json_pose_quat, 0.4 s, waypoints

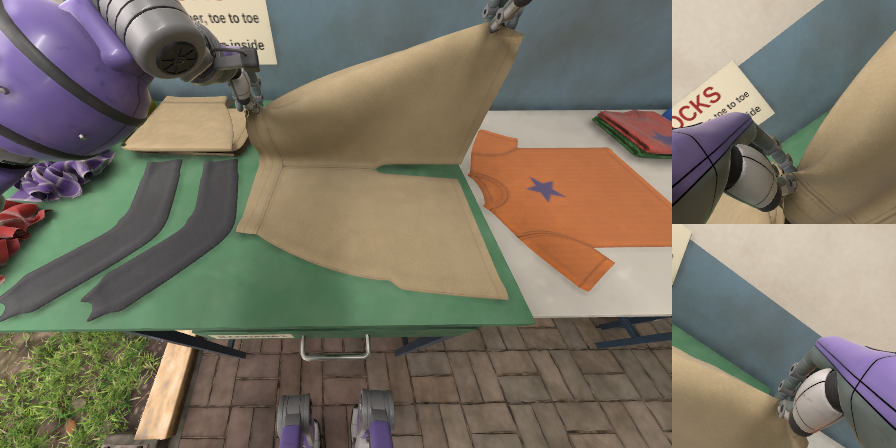R 607 -232 1094, 26 0 -97, 97 1 26, 0, tips 14 51 119, 20 59 126, 3 57 125, -12 52 122. L 616 159 969, 26 0 -97, -97 0 -26, 0, tips 20 -48 121, 25 -61 126, 5 -53 123, -12 -51 122. Base. Head 0 55. Camera 186 0 1195, 57 0 -82, 0 -100 0
{"right": {"position": [0.607, -0.232, 1.094], "rotation": [0.093, 0.698, 0.704, 0.091], "gripper": 0.000, "thumb": [0.014, 0.051, 0.119], "index": [0.020, 0.059, 0.126], "middle": [0.003, 0.057, 0.125], "ring": [-0.012, 0.052, 0.122]}, "left": {"position": [0.616, 0.159, 0.969], "rotation": [0.091, -0.701, 0.701, -0.093], "gripper": 0.000, "thumb": [0.020, -0.048, 0.121], "index": [0.025, -0.061, 0.126], "middle": [0.005, -0.053, 0.123], "ring": [-0.012, -0.051, 0.122]}, "base": [0.000, 0.000, 0.000], "head": [-0.001, 0.961]}

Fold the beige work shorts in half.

{"right": {"position": [0.637, -0.232, 1.094], "rotation": [0.095, 0.698, 0.703, 0.092], "thumb": [0.020, 0.074, 0.105], "index": [0.020, 0.036, 0.115], "middle": [0.005, 0.045, 0.119]}, "left": {"position": [0.647, 0.160, 0.969], "rotation": [0.093, -0.701, 0.701, -0.093], "thumb": [0.020, -0.075, 0.105], "index": [0.019, -0.036, 0.115], "middle": [0.004, -0.047, 0.120], "ring": [-0.012, -0.052, 0.122]}, "base": [-0.029, 0.000, 0.000]}
